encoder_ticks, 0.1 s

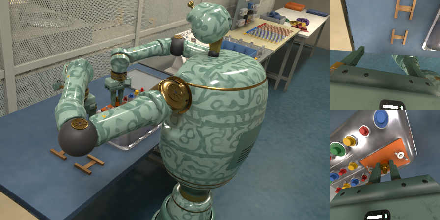R joints 96 3 -99 81 -118 98 -125, 457 43 135, -1 0 -100, 13 99 0, 24. L joints 136 94 -121 136 136 -122 85, 294 383 211, 0 0 -100, 0 -100 0, 110. Torso joints 368. Base. Camera -458 963 839, 50 -72 -48, -76 -63 15
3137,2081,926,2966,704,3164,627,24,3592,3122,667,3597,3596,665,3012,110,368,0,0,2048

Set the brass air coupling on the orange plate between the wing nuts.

3129,2079,923,2960,701,3157,628,15,3592,3121,666,3595,3595,667,3010,110,368,0,0,2048
